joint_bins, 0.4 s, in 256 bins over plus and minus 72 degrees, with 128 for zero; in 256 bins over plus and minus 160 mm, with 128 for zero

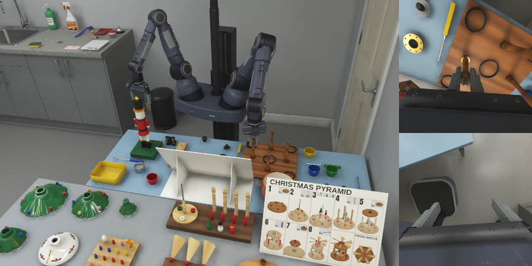R joints 10 2 -23 127 -24 42 -17, 271 -379 891, 0 0 -100, 0 -100 0, 110. L joints 27 22 1 105 -26 47 22, 398 397 866, 0 0 -100, -51 86 0, 17. Torso joints 477. Base. Camera 1704 822 1902, -71 -40 -58, -45 89 -6

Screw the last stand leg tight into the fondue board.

128 128 128 128 128 128 128 255 140 129 143 128 120 130 48 0 128 128 128 128
